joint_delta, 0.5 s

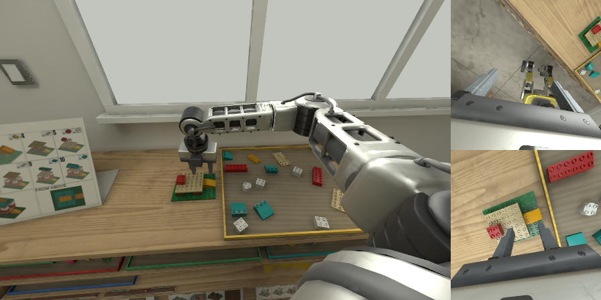R joints 90 41 -95 99 -101 86 -86, 489 -194 92, 15 -10 -98, -59 -81 -1, 49. L joints -12 141 44 101 144 -97 41, 338 221 397, 0 0 -100, 0 -100 0, 110. Torso joints 388. Base. Head -33 35. Camera 114 -48 459, 69 -45 -57, -54 -84 0

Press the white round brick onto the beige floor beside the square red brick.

R468717511608550491515500 B500500500
